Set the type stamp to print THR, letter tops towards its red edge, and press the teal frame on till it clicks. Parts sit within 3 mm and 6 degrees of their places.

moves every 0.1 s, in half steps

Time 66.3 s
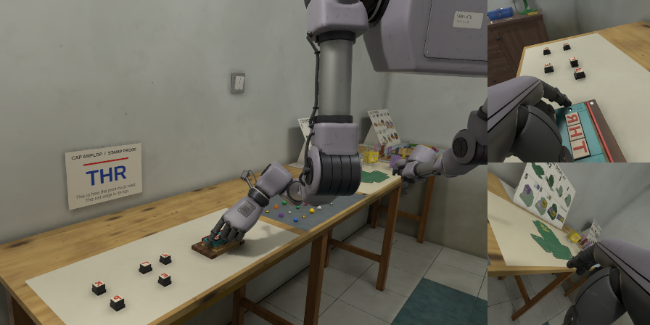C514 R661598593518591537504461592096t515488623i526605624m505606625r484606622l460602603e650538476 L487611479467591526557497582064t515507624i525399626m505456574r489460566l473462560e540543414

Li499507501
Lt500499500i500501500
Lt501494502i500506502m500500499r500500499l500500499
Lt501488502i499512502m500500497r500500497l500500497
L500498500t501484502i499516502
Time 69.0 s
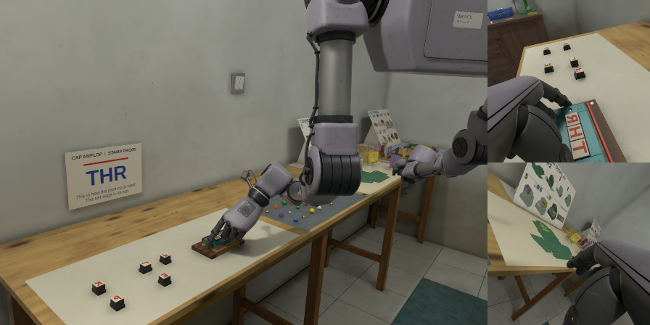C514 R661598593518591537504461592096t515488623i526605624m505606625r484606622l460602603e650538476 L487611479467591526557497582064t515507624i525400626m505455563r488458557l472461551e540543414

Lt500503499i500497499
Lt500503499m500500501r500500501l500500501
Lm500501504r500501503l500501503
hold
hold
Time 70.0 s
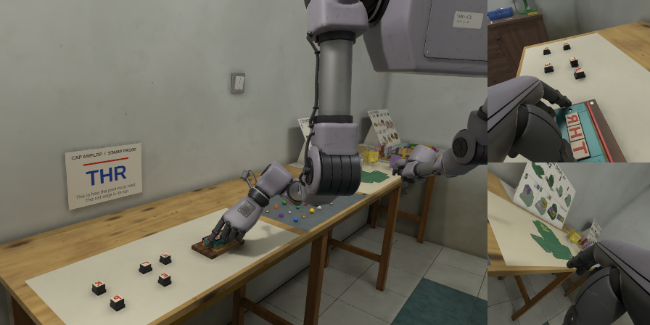C514 R661598593518591537504461592096t515488623i526605624m505606625r484606622l460602603e650538476 L487611479467591526557497582068t514510623i526398625m505456568r489459560l473462555e540543414

Lm500500505r500501505
Lm500500504l500500503
Lr500500502
L500496500
L500480500
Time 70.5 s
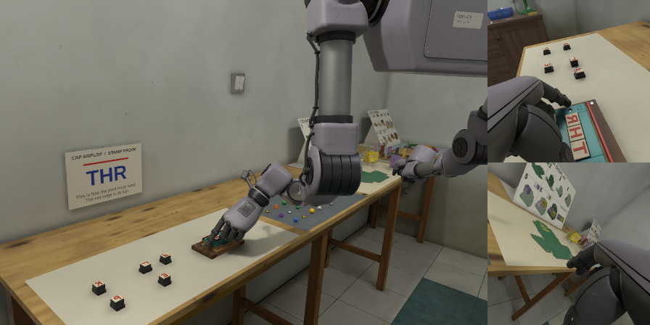C514 R661598593518591537504461592096t515488623i526605624m505606625r484606622l460602603e650538476 L487611479467591526557497582070t515511623i526396625m505456574r489460566l473462559e540543414

L500460498
L500434494
L501416486
L502406472
L505408458
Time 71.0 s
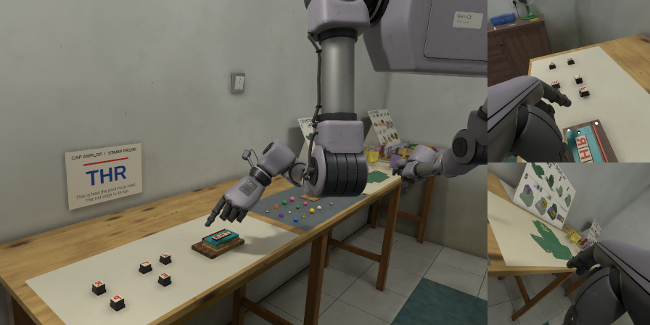C514 R661597593517591537504461592096t515488623i526605624m505606625r484606622l460602603e650538477 L488593476467591527557496582070t515511623i526396625m505456574r489460566l473462559e541541407

L506416448
L506430446
L505448456
L504468472
L501484488
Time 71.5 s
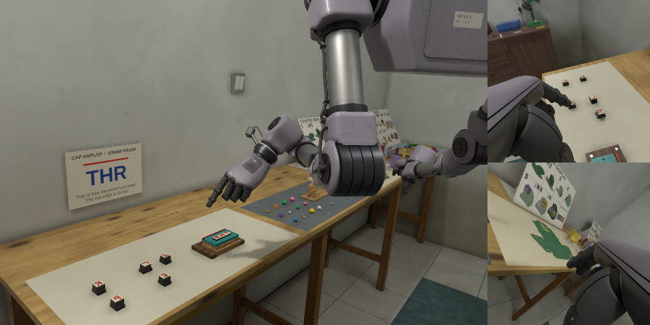C514 R661598593518591537504461592096t515488623i526605624m505606625r484606622l460602603e650538476 L489577465467591527557496582070t515511623i526396625m505456574r489460566l473462559e543537396

L500496496
hold
hold
hold
hold
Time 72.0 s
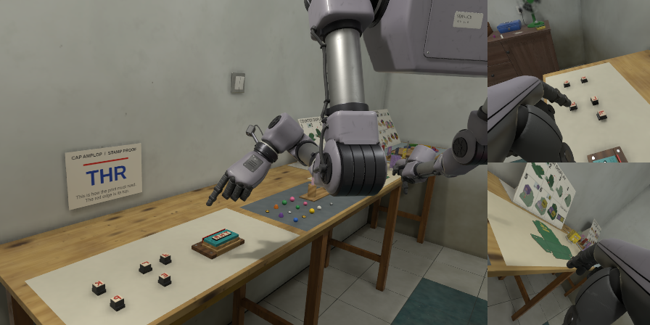C514 R661598593518591537504461592096t515488623i526605624m505606625r484606622l460602603e650538476 L489576464467591526557497582070t515511623i526396625m505456574r489460566l473462559e543536395

hold
hold
hold
hold
hold
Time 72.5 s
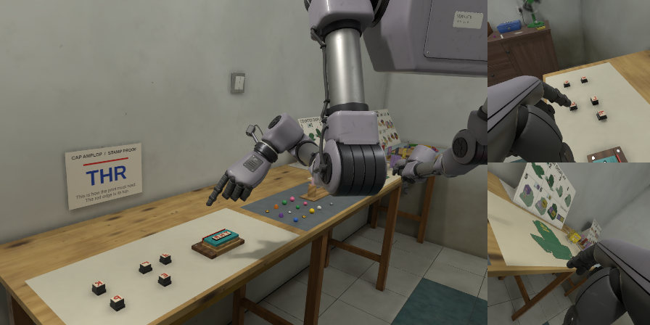C514 R661598593518591537504461592096t515488623i526605624m505606625r484606622l460602603e650538476 L489576464467591526557497582070t515511623i526396625m505456574r489460566l473462559e543536395

done
